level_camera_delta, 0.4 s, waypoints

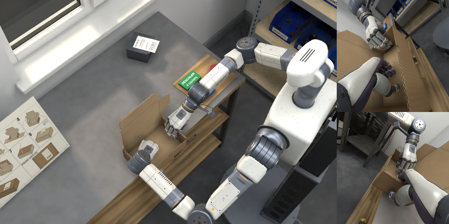R 60 1710 857, -15 98 -15, -69 -21 -69, 3, tips 15 40 121, 20 58 124, 5 59 124, -13 60 121, -27 62 109. L -62 1719 752, -17 98 14, -50 3 -87, 31, tips 15 -24 124, 21 -70 125, 4 -70 125, -12 -70 121, -27 -72 109. Base. Camera 2538, 1 87 49, 100 -1 0

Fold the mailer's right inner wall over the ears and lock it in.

R497508498525501475497t504523489i500483492m500492496r501496499l501498499 L500498501501501497495t506495500i500500500m500500499r500500500l500500500 B500500500
